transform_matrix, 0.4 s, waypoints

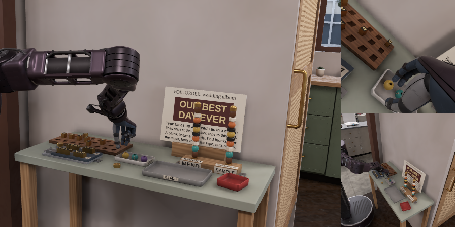R 439 -259 63, 0 0 -100, 99 14 0, 29, tips 12 18 104, 20 60 105, 5 60 105, -8 34 55, -18 33 50. Base. Camera -600 -1058 462, 84 49 -21, 51 -86 5
matrix: -0.141 0.990 0.000 0.439 0.990 0.141 0.001 -0.259 0.001 0.000 -1.000 0.063; gripper: 0.029; thumb: 0.012 0.018 0.104; index: 0.020 0.060 0.105; middle: 0.005 0.060 0.105; ring: -0.008 0.034 0.055; little: -0.018 0.033 0.050
base: 0.000 0.000 0.000

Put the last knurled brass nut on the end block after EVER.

matrix: -0.142 0.990 -0.001 0.441 0.990 0.142 0.001 -0.258 0.002 -0.001 -1.000 0.061; thumb: 0.013 0.018 0.104; ring: -0.008 0.034 0.054; little: -0.018 0.033 0.049
base: -0.015 -0.005 0.000
